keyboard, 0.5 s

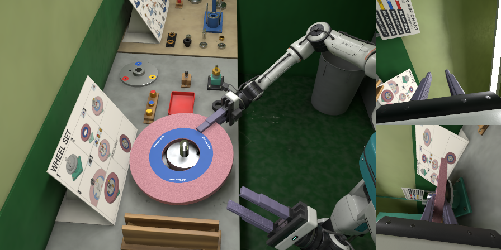R 52 981 929, -75 18 -63, 11 98 14, 21. L 119 741 488, -87 -43 24, 45 -89 4, 45. Base. Camera 1102, 0 71 70, 100 -1 0

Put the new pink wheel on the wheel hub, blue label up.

R> d6 f2 w7 x21 B 0 0 -0.1
